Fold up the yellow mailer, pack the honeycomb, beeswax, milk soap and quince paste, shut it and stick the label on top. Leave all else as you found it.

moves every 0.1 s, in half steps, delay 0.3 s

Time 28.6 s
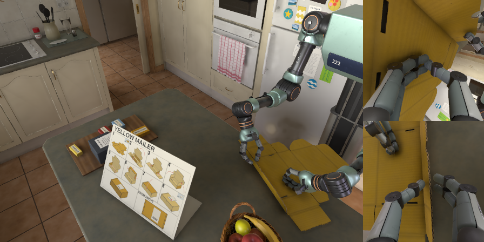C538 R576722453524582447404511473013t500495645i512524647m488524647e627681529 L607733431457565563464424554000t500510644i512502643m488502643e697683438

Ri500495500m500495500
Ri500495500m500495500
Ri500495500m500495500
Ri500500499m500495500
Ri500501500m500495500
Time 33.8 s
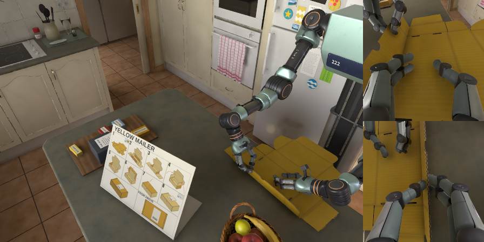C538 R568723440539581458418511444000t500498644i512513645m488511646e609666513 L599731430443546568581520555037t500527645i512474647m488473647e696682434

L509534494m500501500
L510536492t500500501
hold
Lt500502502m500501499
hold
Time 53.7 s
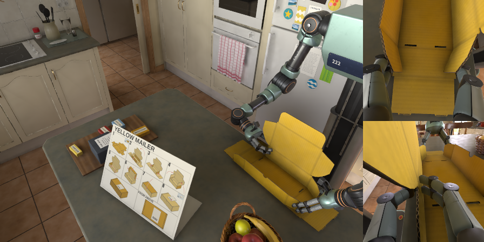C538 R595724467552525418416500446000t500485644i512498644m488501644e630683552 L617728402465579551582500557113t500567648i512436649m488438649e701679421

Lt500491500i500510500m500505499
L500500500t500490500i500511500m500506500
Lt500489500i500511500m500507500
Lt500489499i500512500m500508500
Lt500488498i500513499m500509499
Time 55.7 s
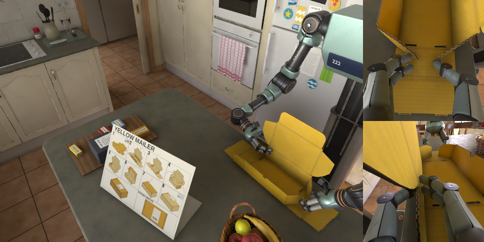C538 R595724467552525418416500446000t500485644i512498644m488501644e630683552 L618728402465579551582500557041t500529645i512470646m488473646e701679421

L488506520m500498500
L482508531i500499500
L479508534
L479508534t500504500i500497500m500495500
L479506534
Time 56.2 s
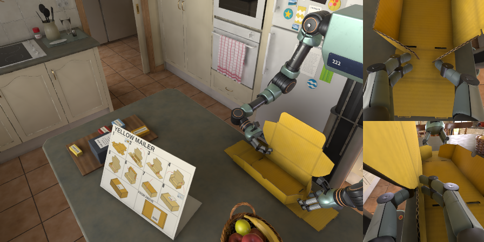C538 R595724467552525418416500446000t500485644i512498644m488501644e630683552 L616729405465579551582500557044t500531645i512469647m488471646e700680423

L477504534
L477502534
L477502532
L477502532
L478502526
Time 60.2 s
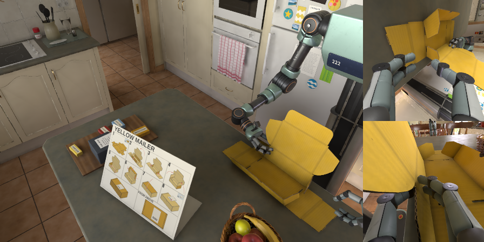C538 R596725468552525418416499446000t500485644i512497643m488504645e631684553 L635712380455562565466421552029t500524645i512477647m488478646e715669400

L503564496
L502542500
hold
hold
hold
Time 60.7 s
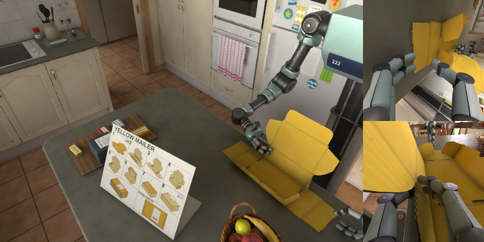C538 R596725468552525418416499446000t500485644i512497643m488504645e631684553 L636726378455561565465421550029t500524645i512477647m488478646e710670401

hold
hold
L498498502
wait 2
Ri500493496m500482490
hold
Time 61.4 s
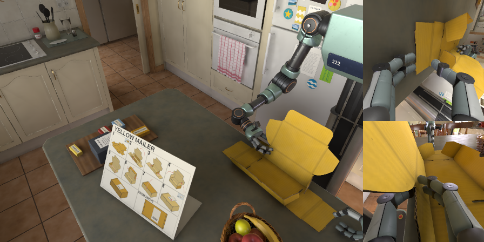C538 R596725468552525418416499446000t500485644i512497643m488504645e631684553 L636726378455561565465421551029t500524645i512477647m488478646e710670401

R504506503
R502496500
R502484500500500500500
R498468498
R495458497
R495458497
R493460496
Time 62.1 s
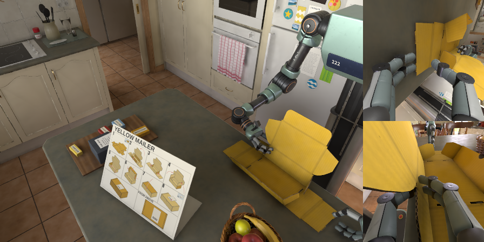C538 R596721467552525418416498446000t500486644i512498644m488503644e632684554 L636726378455561565465421550029t500524645i512477647m488478646e710670401

R493468496 L501500506
R495474497i500490495m500483491 L500502512500498500500
R498486500 L498504520
L495502525500498500500
R502498502 L488500528
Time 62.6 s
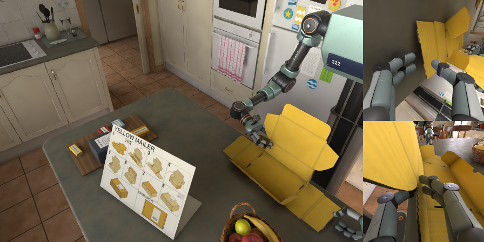C538 R594713466552525418416499446000t500486644i512499644m488503644e631683555 L636726379455561564465421550029t500524645i512477647m488478646e711670401

L482498531
L477498532
L480500529
L490498518
hold
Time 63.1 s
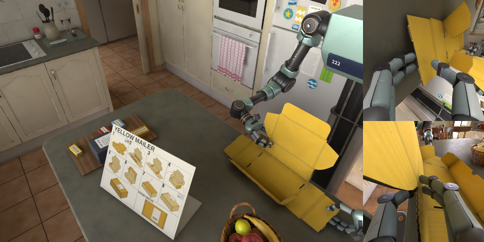C538 R594712466552525418416499446000t500486644i512499644m488502644e630683555 L631727387454561564464421550029t500524645i512477647m488478646e712673406

L502498502
hold
hold
hold
R501498504
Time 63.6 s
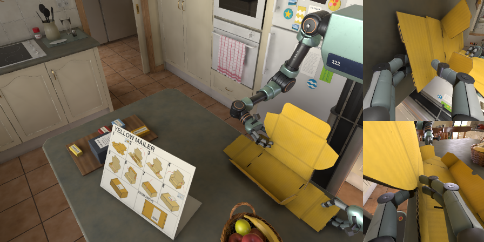C538 R594712466552525418416498446000t500486644i512499644m488502644e630683555 L630727389454561564464421550029t500524645i512477647m488478646e711674407

R503496507
R505496507
hold
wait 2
R503514505 L498498502
R507528506 L495498503
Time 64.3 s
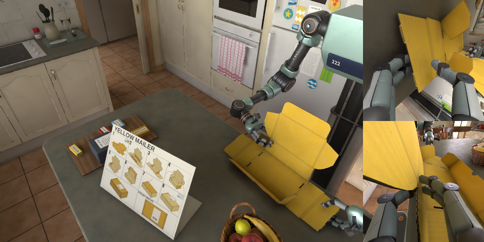C538 R594712467552525418416498446000t500486644i512499644m488502644e631683556 L630727389454561564464421550029t500524645i512477647m488478646e711674407

R509534506 L495498503
R509536506 L497500504
R507536507
R507534507
R505528505
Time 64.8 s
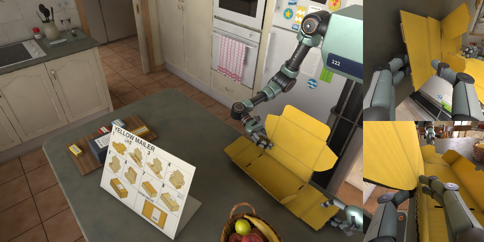C538 R596718468552525418416498446000t500486644i512498644m488503644e632684555 L629727389454561564464421550029t500524645i512476647m488478646e710674407

R504522503
R502512502
R501510504
Lm500500501
hold
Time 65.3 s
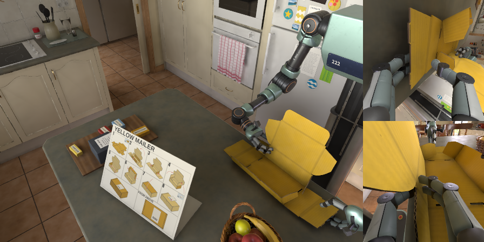C538 R597724468552524418416498446000t500486644i512498644m488503644e631684553 L629727389454561564464421550030t500524645i512476647m488477646e710674408

Rt500515494i500494497m500486493
R495512503509502494500t500505498i500498499m500495498 Lm500501500
R493516503515502489500t500499500i500501500m500501500 Lm500501499
R494518501517502487500t500499499i500503500m500502500
R492512498515502487500t500499499i500505500m500503499
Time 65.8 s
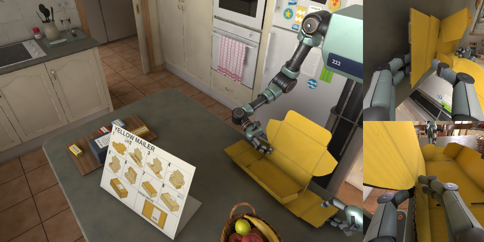C538 R597726468552526419416502446000t500484645i512497644m488504645e631684553 L629727389454561564464421550030t500524645i512476647m488476647e710674407

R494510499515502489500t500499499i500505500m500503499
R496506499512502490500t500490500i500520502m500517500
R500502502507500493500t500486500i500521503m500521501
R500498502503500496500t500486500i500520502m500520501
Rt500493500m500507501
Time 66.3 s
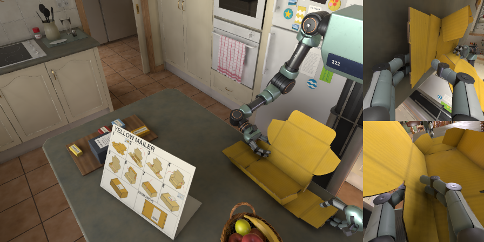C538 R595729468554530421416517449022t500474645i512510645m488516645e628683551 L629727389454561564464421550030t500524645i512476647m488477647e710674407

R502498500t500497500m500500501
hold
Rm500498500
Rt500501501i500501501
Rt500502501
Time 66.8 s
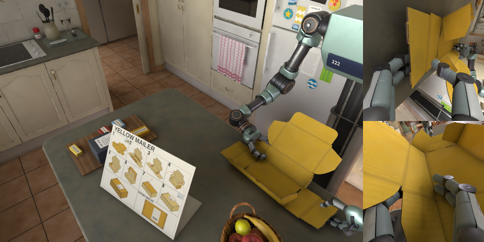C538 R595729468554530422416518449045t500464646i512526647m488527647e628683550 L629727389454561564464421550030t500524645i512476647m488477647e710674407

hold
Rt500502500
Rt500502500
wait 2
R498502502494496511500t500501499
R493506503488494520500
R495510503488494518500
R497516504494496511500
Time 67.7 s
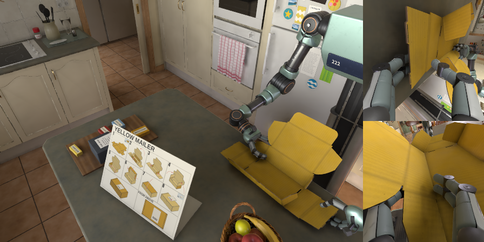C538 R595729468554530422416515448042t500467646i512526647m488527647e628683550 L629727389454561564464421550030t500524645i512476647m488477647e710674407

R497520504497498505500t500501500
R499524506t500503500
R500524508t500502500i500497499m500499500
Rt500505499i500495498m500497500
Ri500495499
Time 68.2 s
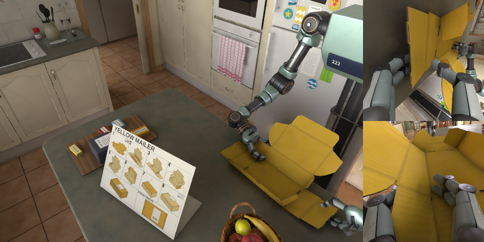C538 R593732468554529421417502444040t500468645i512526647m488524646e626682548 L629727389454561564464421550030t500524645i512476647m488477647e710674408

hold
Rt500503500i500498500
R500522508509500496500 Lm500501500
R498520508515500487500
R495518505521500476500
R493518505524500470500m500497500
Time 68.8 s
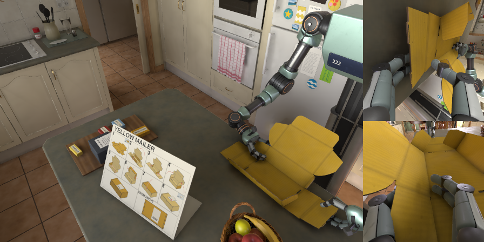C538 R593732468553529421417500444034t500471644i512521646m488524646e625682548 L630727389454561564464421550030t500524645i512476647m488477647e710674407

R493518505524500470500t500503500i500499500m500497500
R494518507524500470500t500505499i500498499m500497499
R496518507524500470500
R498518508524498470500m500499500
R500518508525500468500t500502499i500501500m500502501
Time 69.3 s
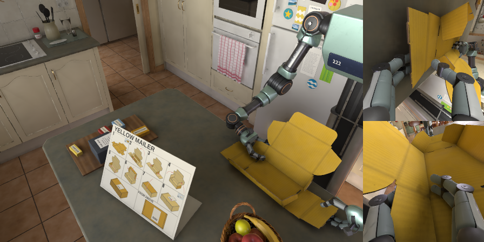C538 R592731467559528424419523446032t500471645i512520646m488521646e620680544 L630727389454561564464421550030t500524645i512476647m488477647e710674407

R500518508525500466500t500501500i500502501m500505502
R502518509525500466500t500499500i500503501m500507502
R504520511525500466500t500498500i500503501m500509502
R506520511523502468500t500498500m500510502
R508522512518502473500
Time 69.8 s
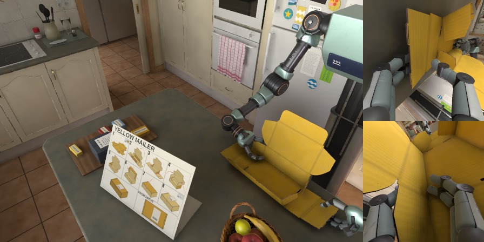C538 R589729465566526429427547450028t500472645i512520645m488514644e613677538 L629727389454561564464421550030t500524645i512476647m488477647e710674407

Rt500501500
Rt500503500i500499500m500508501
Rm500508501
L495494503
Rt500502500 L491478506502498502500
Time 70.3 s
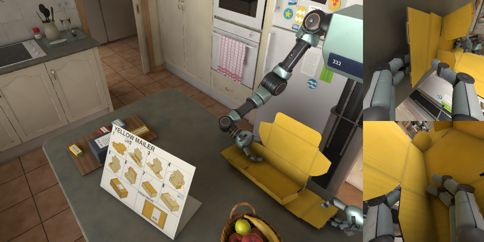C538 R588728464568527432432559455032t500469645i512522646m488514645e610675535 L630727389454561564464421550030t500524645i512476647m488477647e710674407

Rt500501500i500501500m500509502 L484460509505498503500
Rm500510502 L482450511505498503500
Rt500500499i500502501 L479448514505500503500
Rt500499500 L480454520504500503500
Rm500510501 L474456525
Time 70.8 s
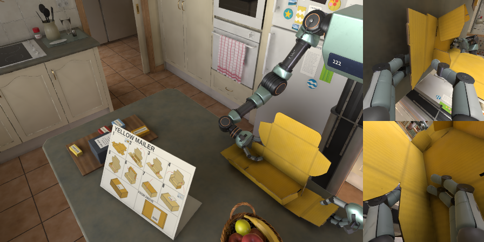C538 R588729464569527433433559455032t500469645i512522646m488514645e610675535 L627720390452559565465419547030t500524645i512476647m488477647e711674407

Rt500502500 L474460527502500502500
Rt500504499i500498499m500509501 L472462529i500501500
Rt500505499m500508501 L469468534502500500500
L466474538
L465476540i500501499
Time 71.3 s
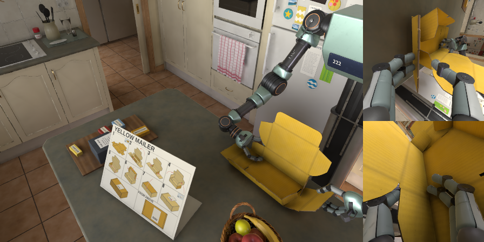C538 R588729464568528433432559455033t500468645i512523647m488514645e610675535 L622709396451556566467417546030t500524645i512476647m488477647e710675409

Rt500503500 L468478536i500501499
Rm500509501 L479486524
Li500501500
Rt500502499i500501500
Rt500501500m500510502 Li500500501
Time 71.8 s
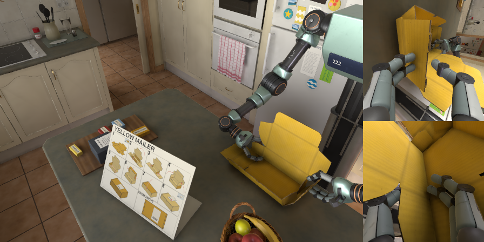C538 R588729464568527432433559456032t500469645i512522646m488514645e610675535 L614703404451556566467417545030t500524645i512477646m488477647e705677414

hold
Rt500502500
Rt500503499i500499500m500509501 L495500503
L493502505
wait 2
Li500500499
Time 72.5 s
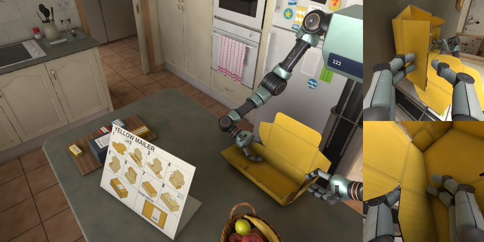C538 R588729464568527432433559456032t500469645i512522646m488514645e610675535 L614703405451556567467417545030t500524645i512477647m488477647e705677414

hold
L489496514
L474492536498500500500
L463492552496500497500
L458492557495500497500i500500501
L458502555495500497500
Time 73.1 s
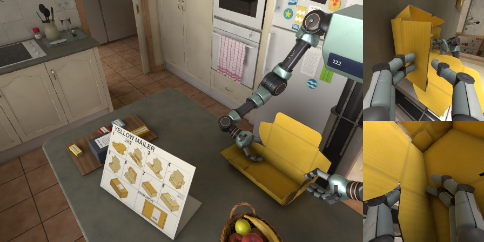C538 R588729464568528432432559456032t500469645i512522646m488514645e610675535 L613703406451556566467417545029t500524645i512477646m488477647e703678416

L461518549495500495500
L470526539
L486524520502500500500
L503516496505500503500
L517508479509500506500i500499500
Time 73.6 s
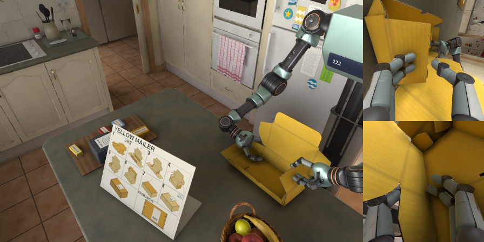C538 R588729464568528432432559456032t500469645i512522646m488514645e610675535 L603704419453561564464420549030t500524645i512477647m488477647e694680428

L523506468511500508500
L525512466511500508500i500497500m500498500
L523518468511500508500
L520526471513500509500i500497501m500497501
L515524478511500506500i500497501
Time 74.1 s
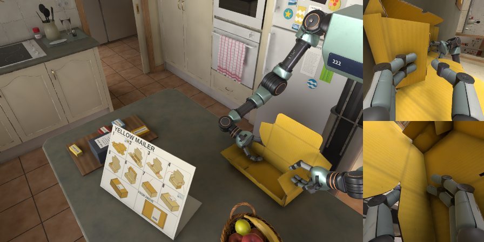C538 R588729464568528432432559456032t500469645i512522646m488514645e610675535 L606707416450554568468416543028t500524645i512479646m488479646e699679422

L504512489i500497501m500497501
hold
Li500501500m500499500
L497500504i500501500m500501500
L497502504500500502500t500509500i500493500m500493500
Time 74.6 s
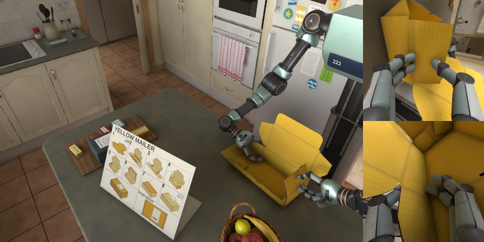C538 R588729464568528432432559456032t500469645i512522646m488514645e610675535 L610711410447545572473411536031t500524645i512476647m488476647e702678418

L497504504504500503500t500514500i500490500m500490500
L500508502505500503500t500514500i500490500m500489500
L498508500505500503500t500510500
L498510500505500503500i500498499m500493500
L498506502505500505500m500499500
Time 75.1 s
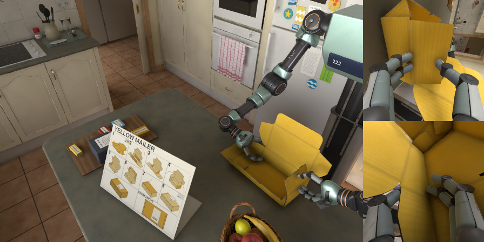C538 R588729464568528432432559456032t500469645i512522646m488514645e610675535 L610712410446542573475409534052t500537645i512467647m488468647e702678417

L500506502505500505500t500500499m500501500
L500506500505500503500t500498499
L498506500504500503500t500497500i500500501
Lt500496500
hold
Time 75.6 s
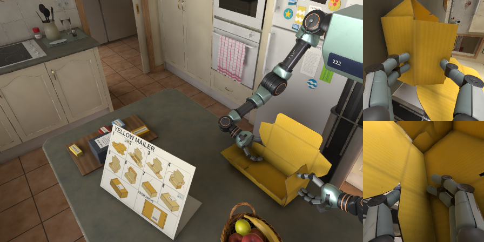C538 R588729464568528432432559456032t500469645i512522646m488514645e610675535 L611714409445536575478407529057t500540645i512466646m488466647e702678416

Lt500496500
hold
L495502505495500495500t500497501
L491502513481500484500
L488504518468500477500t500498501
L486506518464500474500t500498500
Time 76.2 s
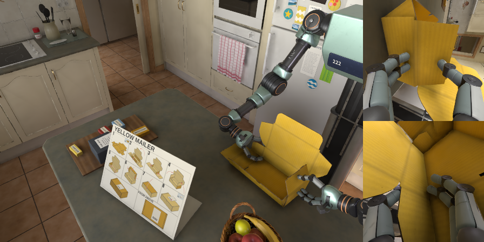C538 R588729464568528432432559456032t500469645i512522646m488514645e610675535 L610715409446539574477408532052t500535645i512466647m488466647e701678417

L489508516465500472500
L487512514465500472500
L490512510472500478500
L493506507484500489500
L495504503
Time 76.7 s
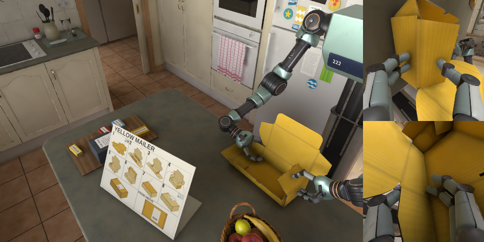C538 R588729464568528432432559456032t500469645i512522646m488514645e610675535 L608717413457569558459427556051t500534646i512466647m488466647e697680425

L498504502
hold
R513526519500502488500
R512528523491502502500
R513528525483502513500t500505500i500498500m500507501 Lt500499499
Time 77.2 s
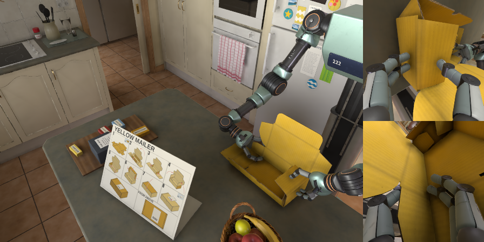C538 R588729464568528432432559456032t500469645i512522646m488514645e610675535 L608718413460575554456433560051t500534646i512466647m488466647e695680427

R511528527482502519500t500504500
R511526527483502521500
R511522525483502525500i500503500m500511502
R510516520483502523500t500500501i500506501m500514503
R507508518488502520500i500505501m500515503 Lt500497500
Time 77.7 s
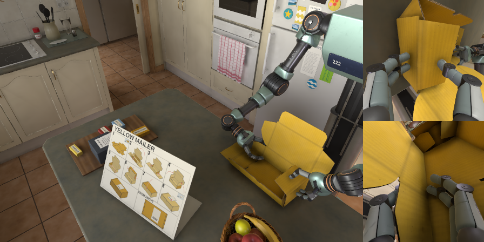C538 R590730466563529428423535447027t500473645i512520646m488513644e617679541 L608718413460575554456433560052t500536645i512466647m488466647e695680427

R503496515491502514500m500514503
R497486514494502507500m500513502
R487480522m500509501
R473484542m500498500
R467490554500500500500m500495499
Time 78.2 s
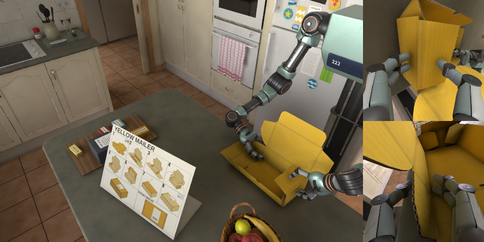C538 R591730470557531424418514445037t500473646i512525647m488529647e623682548 L607718413461575553456434560052t500535645i512466647m488466647e695680427

R461492560m500494499
R460494557500500502500 Lt500497501
R455496552499498504500
R445498540500496512500
R427500520501494525500
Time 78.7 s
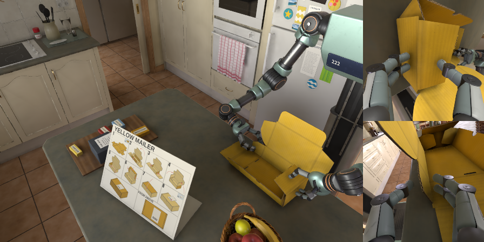C538 R581727483556531423418513445036t500473646i512525647m488526647e617678556 L607718413461575553456434560052t500535645i512466647m488466647e695680427

R431502507502494529500
R465502501503496517500 Lt500497499
hold
hold
hold
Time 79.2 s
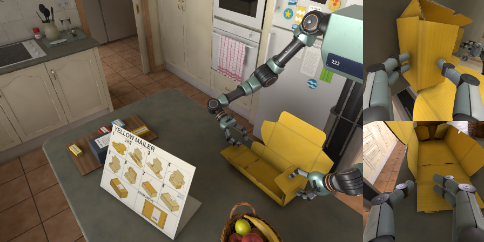C538 R566728488554540426419501441036t500473646i512525647m488526647e605672553 L607718413461575553456434560051t500535646i512466647m488466647e696680427

Lt500498499
R502498498
hold
hold
R504498499
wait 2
R499498496505500505500t500497500i500504500m500503500 Lt500498500
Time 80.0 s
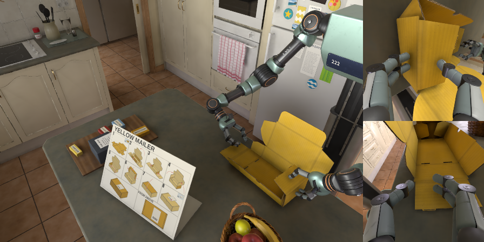C538 R566727488554541426419501441036t500473646i512525647m488526647e605672553 L607718413461575553456434560051t500535645i512466647m488466647e696680428

R494496491511500508500t500489500i500512500m500511500
R492494490512500511500t500481500i500520500m500519500
R494494491514500511500t500476500i500525500m500525500
R494494491514500511500t500474500i500527500m500527500 Lt500497501
R494492491513498509500t500473500i500524500m500525500
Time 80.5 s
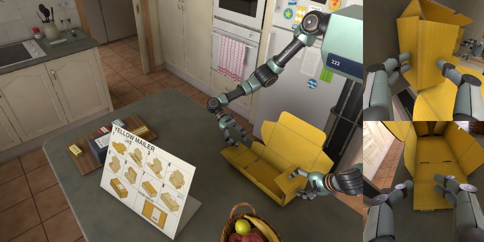C538 R565727487552546428419500441049t500466646i512532647m488532647e606673553 L607718413461575553456434560051t500535645i512466647m488466647e696680428

R492492490513498509500t500475497i500522497m500522497
R492494490514500511500t500475491i500527491m500527491
R494494491514500511500t500475485i500529485m500529485
R494494491514500509500t500477483i500527484m500527484 Lt500498499
R492494488514500511500t500485488
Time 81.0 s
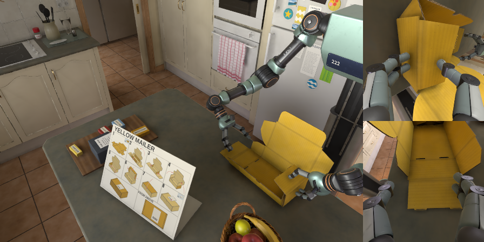C538 R563726484548560436420500441126t500426645i512571646m488571646e607674552 L607718413461575553456434560051t500535646i512466647m488466647e696680428

R492494488512500511500t500492492
R494494489512498511500
R494494491514498511500
R494494491513500509500
R493494493511500508500t500498499
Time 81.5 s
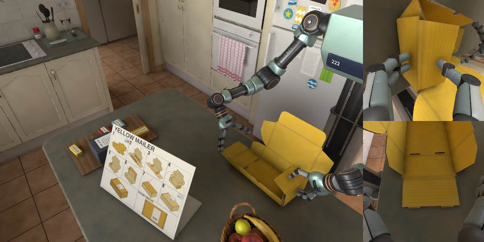C538 R560725482542571444420500441126t500399626i512602629m488601629e607674548 L607718413461575553456434560052t500535646i512466647m488466647e696680428

hold
hold
R502498500
R502498500
Lt500497500
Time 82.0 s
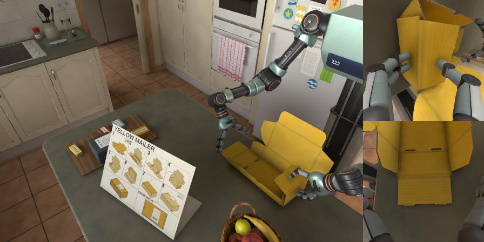C538 R558725480537579451420500440126t500398625i512602629m488601629e607674546 L607718413461575553456434560052t500535645i512466647m488466647e696680428

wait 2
R511500484 Lt500497499
R519500467502502500500
R524498460
R526498462
R528500465 Lt500497500
R525498468
